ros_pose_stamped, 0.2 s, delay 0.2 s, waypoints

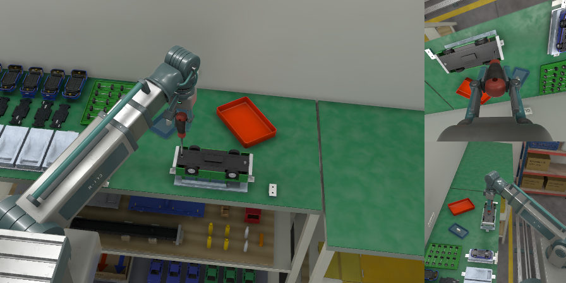R 491 -296 228, 0 0 -100, 22 97 0, 28. Base. Camera -562 -425 1337, 67 2 -74, 9 -99 5
pose: {position: {x: 0.4911, y: -0.2964, z: 0.2285}, orientation: {x: -0.113, y: -0.994, z: 0.002, w: 0.000}}
gripper: {position: 0.0284}
base: {forward: 0.0000, left: 0.0000, turn_left: 0.000}

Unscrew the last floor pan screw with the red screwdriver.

pose: {position: {x: 0.4907, y: -0.2985, z: 0.2266}, orientation: {x: 0.415, y: -0.910, z: 0.002, w: 0.000}}
gripper: {position: 0.0235}
base: {forward: -0.0001, left: -0.0003, turn_left: 0.000}
